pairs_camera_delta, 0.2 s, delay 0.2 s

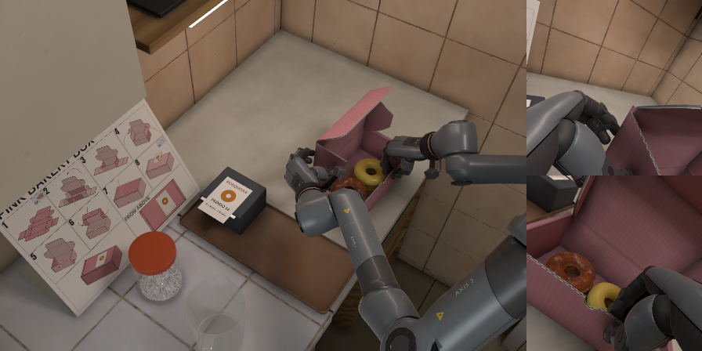R 319 -5 1336, -5 61 79, -76 -53 37, 0, tips 16 39 122, 24 53 123, 6 53 124, -13 42 57. L 129 -29 1237, 54 -22 81, 78 48 -39, 41, tips 17 -18 123, 26 -76 124, 6 -75 124, -13 -41 66. Base. Camera 1995, 1 -63 -78

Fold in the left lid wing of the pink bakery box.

R: position x=+1 y=+5 z=+5 rotation rx=-0.3 ry=+0.4 rz=-0.2 thumb thumb_x=+6 thumb_y=+27 thumb_z=-13 index index_x=-1 index_y=-13 index_z=-6 middle middle_x=+0 middle_y=-14 middle_z=-8 ring ring_x=+0 ring_y=+1 ring_z=-1 | L: position x=+7 y=-10 z=+10 rotation rx=+1.0 ry=+1.5 rz=-0.6 grip=-41 thumb thumb_x=+3 thumb_y=-30 thumb_z=-7 index index_x=-2 index_y=+16 index_z=-3 middle middle_x=+0 middle_y=+15 middle_z=-4 ring ring_x=+0 ring_y=+0 ring_z=-5 | base forward=+0 left=+0 turn_left=+0.0
